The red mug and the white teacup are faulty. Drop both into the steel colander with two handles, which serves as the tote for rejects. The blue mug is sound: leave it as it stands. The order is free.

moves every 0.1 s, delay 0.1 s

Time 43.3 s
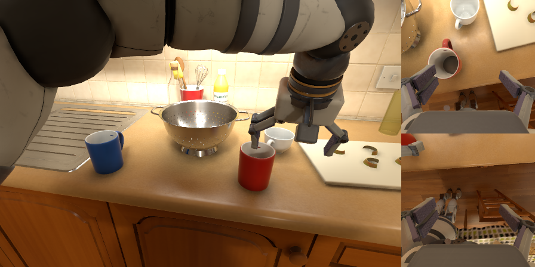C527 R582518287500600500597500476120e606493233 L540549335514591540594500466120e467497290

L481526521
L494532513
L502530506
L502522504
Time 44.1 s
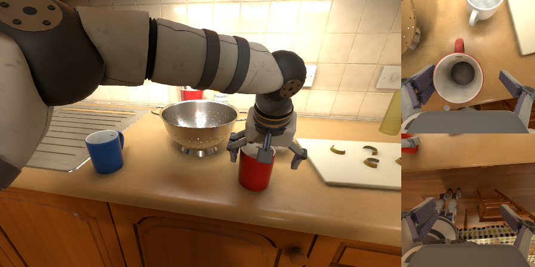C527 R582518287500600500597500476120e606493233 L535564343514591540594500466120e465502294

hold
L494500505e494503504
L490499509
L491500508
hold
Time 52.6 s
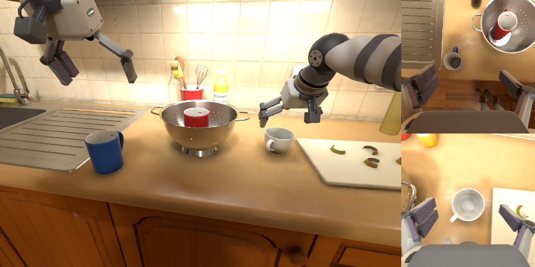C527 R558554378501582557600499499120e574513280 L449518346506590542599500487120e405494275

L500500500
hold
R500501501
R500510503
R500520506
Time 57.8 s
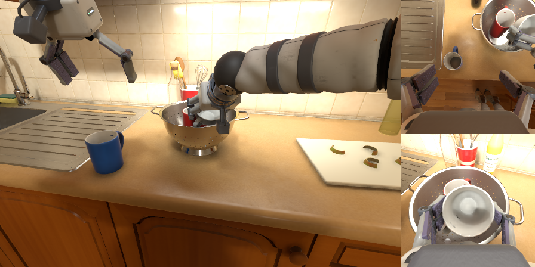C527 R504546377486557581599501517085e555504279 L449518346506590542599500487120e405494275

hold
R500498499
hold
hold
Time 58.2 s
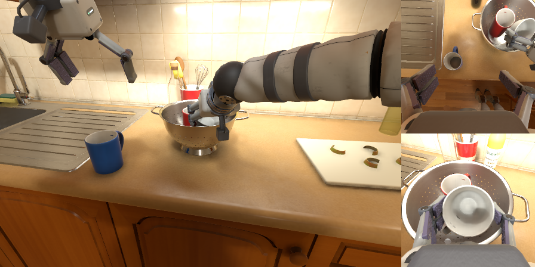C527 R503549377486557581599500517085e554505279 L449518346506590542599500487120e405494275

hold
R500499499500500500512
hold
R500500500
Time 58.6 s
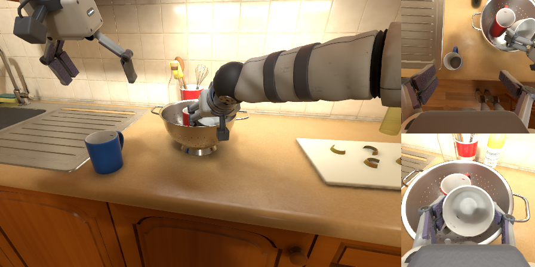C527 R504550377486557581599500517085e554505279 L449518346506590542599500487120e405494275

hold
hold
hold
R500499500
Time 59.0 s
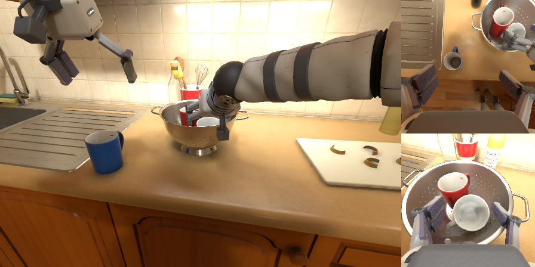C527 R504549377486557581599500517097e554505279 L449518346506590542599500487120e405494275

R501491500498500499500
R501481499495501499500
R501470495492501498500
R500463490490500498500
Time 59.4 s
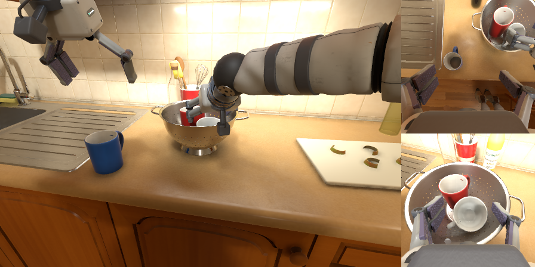C527 R504544376487561578599500516097e553504279 L449518346506590542599500487120e405494275

R501459482488499498500
R502459476487500498500
R503462472487500498500
R503466471488500498500
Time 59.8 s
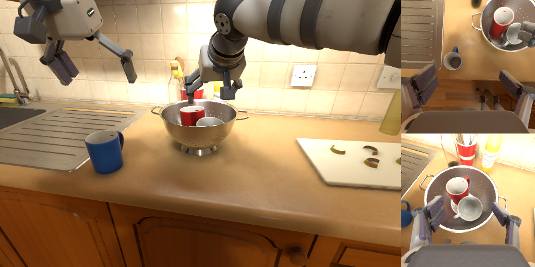C527 R505528369489573567599500517097e549499276 L449518346506590542599500487120e405494275

R503474476490500498500
R502481483492501499500
R500490491
R500497496
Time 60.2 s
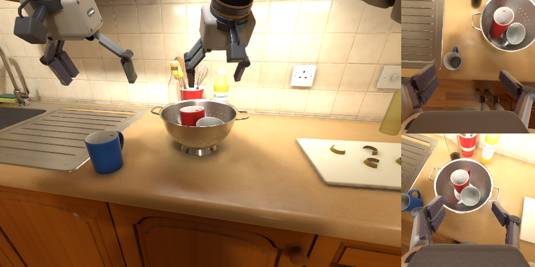C527 R506518360490582557599500517097e543497273 L449518346506590542599500487120e405494275

hold
hold
hold
hold
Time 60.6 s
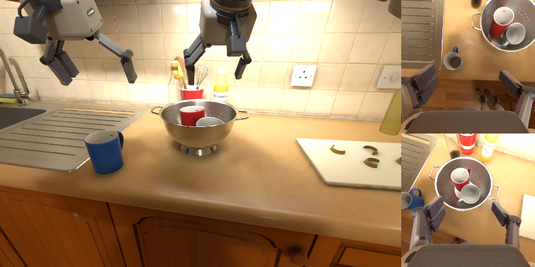C527 R506518359490582557599500517097e544496273 L449518346506590542599500487120e405494275

hold
hold
hold
hold
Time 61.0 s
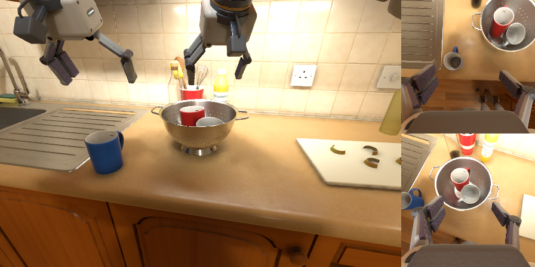C527 R506518359490582557599500517097e544496273 L449518346506590542599500487120e405494275

hold
hold
hold
hold
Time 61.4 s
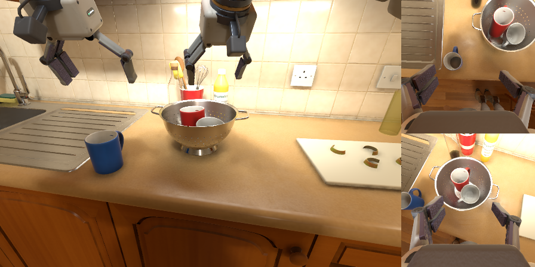C527 R506518359490582557599500517097e544496273 L449518346506590542599500487120e405494275

done
